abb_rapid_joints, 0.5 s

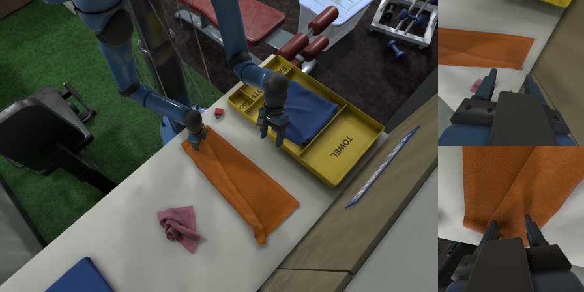R joints -16 -21 114 0 -93 -13, 294 -156 30, 0 0 -100, 48 -88 0, 57. L joints -22 30 101 7 -108 116, 590 -25 304, 31 -26 -92, 95 4 31, 61. Torso joints 762. Base. Camera 783 -437 1206, -31 26 -91, 70 71 -4
T_ROB_R: MoveAbsJ [-15.6,-21.1,114.1,0.0,-93.0,-13.1], vmax, fine, tool0;
T_ROB_R: g_MoveTo 56.9;
T_ROB_L: MoveAbsJ [-22.5,29.9,100.7,7.3,-108.0,115.9], vmax, fine, tool0;
T_ROB_L: g_MoveTo 60.8;
Set_torso [762.0];
Set_base [0.0,0.0,0.0];

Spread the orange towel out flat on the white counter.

T_ROB_R: MoveAbsJ [-15.5,-20.6,110.5,0.0,-90.1,-13.2], vmax, fine, tool0;
T_ROB_L: MoveAbsJ [-22.4,30.1,100.3,7.3,-107.8,115.9], vmax, fine, tool0;
